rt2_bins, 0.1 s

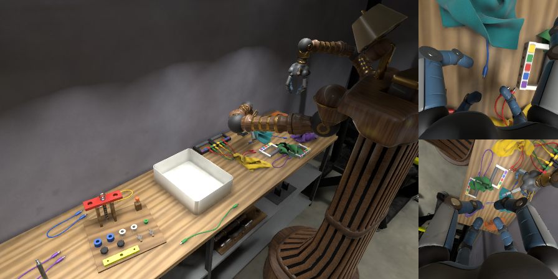R 536 -125 487, 0 0 -100, 98 -20 0, 44, tips 0 -32 178, 31 0 179, 0 31 178, -32 0 179. L 743 -17 72, 2 -35 -94, -49 -82 29, 161, tips 0 146 157, 54 0 163, 0 -34 132, -54 0 163. Base. Camera -480 1331 1170, 66 -52 -54, -59 -81 5

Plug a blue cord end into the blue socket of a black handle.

0 128 128 128 128 128 128 198 128 128 128 128 128 128 128 128 128 128 128 128 127 131 127 142 132 151 42 128 128 128 129 128 129 128 128 128 127 128 129 128 128 128
